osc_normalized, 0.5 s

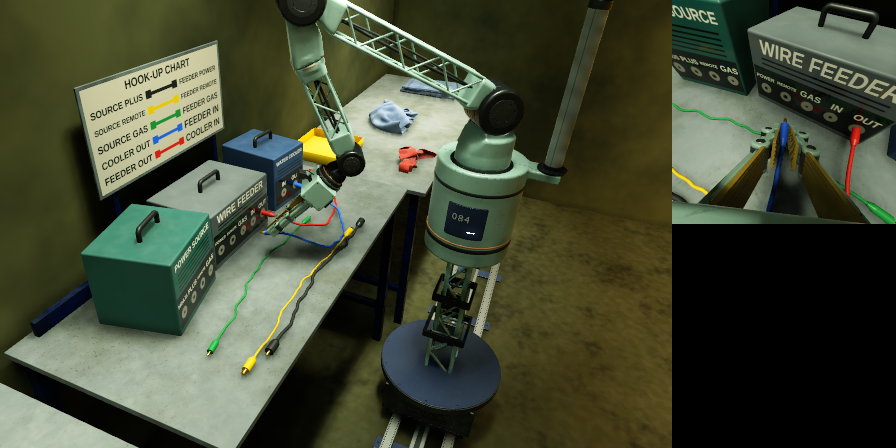R 371 -561 109, 30 -61 -73, -91 -42 -3, 16. Base. Camera 1588 153 1006, -78 -32 -53, -40 91 4

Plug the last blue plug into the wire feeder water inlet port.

[-0.373, -0.292, -0.106, 0.012, 0.000, -0.541, 1.00, 0.000, 0.000, 0.000]
